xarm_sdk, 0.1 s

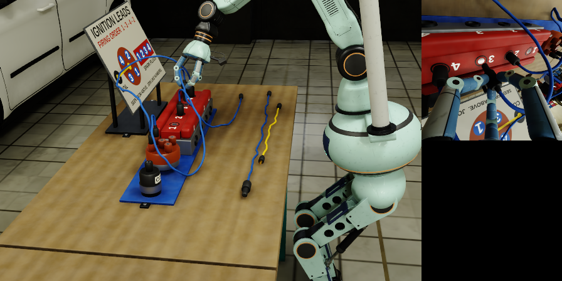R 517 124 156, 31 44 -84, 40 74 54, 18, tips 0 -14 144, 17 8 146, -15 8 145. Base. Camera 130 1872 770, 16 -89 -42, -99 -16 -3
arm.set_servo_cartesian([517.2, 124.0, 155.6, 147.4, 2.9, 149.6])
arm.set_gripper_position(106)
arm.move_thumb(0.0, -14.3, 144.0)
arm.move_index(17.2, 8.2, 145.8)
arm.move_middle(-15.2, 8.2, 144.9)
base.move(0.0, 0.0, 0.0)

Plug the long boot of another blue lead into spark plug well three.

arm.set_servo_cartesian([517.3, 124.0, 151.6, 147.2, 3.5, 149.6])
arm.set_gripper_position(15)
arm.move_thumb(1.0, -10.4, 142.0)
arm.move_index(-16.8, 0.2, 123.8)
arm.move_middle(12.8, 3.2, 128.9)
